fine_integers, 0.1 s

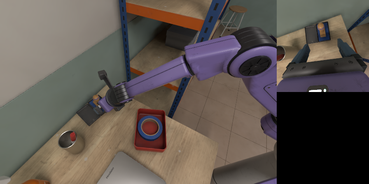R 376 587 118, 47 35 -81, 59 -81 0, 94. Camera 53 523 572, 60 -14 -79, -23 -97 0
37578,58749,11772,-26758,-8771,-8697,9383

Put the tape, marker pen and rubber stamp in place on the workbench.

done
